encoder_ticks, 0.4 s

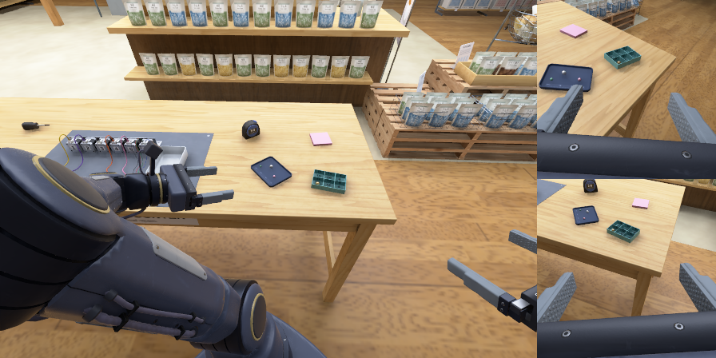R joints -15 -6 -1 120 51 41 84, 393 -38 1118, 40 81 -43, 92 -38 12, 110. L joints 36 -22 -53 124 51 80 57, 209 427 1048, 91 -22 -34, -21 -97 9, 90. Torso joints 449. Camera 25 60 1464, 47 51 -72, 73 -68 0
1882,1985,2031,3411,2628,2509,3002,110,2461,1802,1442,3456,2624,2959,2699,90,449

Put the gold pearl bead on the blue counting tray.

1882,1983,2031,3411,2626,2511,3004,110,2411,1840,1616,3527,2758,2743,2731,22,449
